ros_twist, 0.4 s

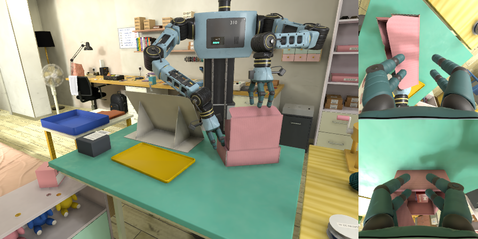R 443 -78 83, -3 33 -94, -99 -11 0, 30, tips 19 -23 131, 19 23 131, -19 23 131, -19 -23 131. L 492 75 273, 9 1 -100, 99 11 9, 52, tips 18 34 131, 19 -34 131, -19 -34 131, -19 34 131. Base. Camera 1327 -213 493, -95 -3 -32, -2 100 -3

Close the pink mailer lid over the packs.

right_twist: {linear: {x: 0.000, y: 0.000, z: 0.000}, angular: {x: 0.00, y: 0.00, z: 0.00}}
right_gripper: {position: 0.029}
right_thumb: {thumb_x: 0.000, thumb_y: 0.000, thumb_z: 0.000}
right_index: {index_x: 0.000, index_y: 0.000, index_z: 0.000}
right_middle: {middle_x: 0.000, middle_y: 0.000, middle_z: 0.000}
right_ring: {ring_x: 0.000, ring_y: 0.000, ring_z: 0.000}
left_twist: {linear: {x: 0.004, y: 0.003, z: -0.042}, angular: {x: 0.00, y: 0.06, z: 0.00}}
left_gripper: {position: 0.052}
left_thumb: {thumb_x: 0.000, thumb_y: 0.000, thumb_z: 0.000}
left_index: {index_x: 0.000, index_y: 0.000, index_z: 0.000}
left_middle: {middle_x: 0.000, middle_y: 0.000, middle_z: 0.000}
left_ring: {ring_x: 0.000, ring_y: 0.000, ring_z: 0.000}
cmd_vel: {linear: {x: 0.000, y: 0.000}, angular: {z: 0.000}}
